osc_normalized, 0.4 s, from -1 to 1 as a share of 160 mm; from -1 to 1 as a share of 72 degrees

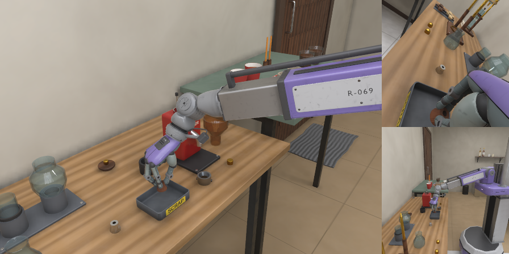R 681 146 73, 0 0 -100, 52 86 0, 10, tips 14 35 122, 24 57 122, 7 63 123, -8 29 64, -17 31 56. Base. Camera 241 734 620, 45 -77 -46, -87 -49 -3

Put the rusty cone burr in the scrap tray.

[-0.004, 0.003, -0.157, 0.000, 0.000, 0.000, 1.00, 0.000, 0.000, 0.000, 0.000, 0.000, 0.000, 0.000, 0.000, 0.000, 0.000, 0.000, 0.000, 0.000, 0.000, 0.000, 0.000, 0.000, 0.000]
